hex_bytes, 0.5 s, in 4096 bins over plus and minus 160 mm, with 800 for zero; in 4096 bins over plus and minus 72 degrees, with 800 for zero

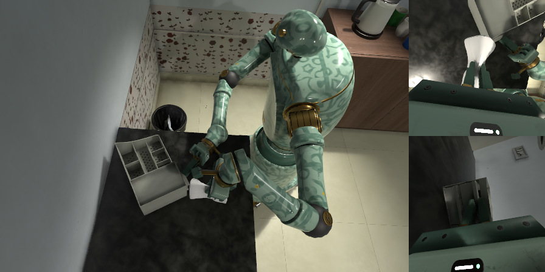R -16 953 403, -60 14 -79, -9 -99 -10, 8. L 63 799 286, -27 96 6, 20 0 98, 10. Camera 1795, 5 86 51, 100 -6 0

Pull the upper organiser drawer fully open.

94C796514800800800FFF800800800800800800F37
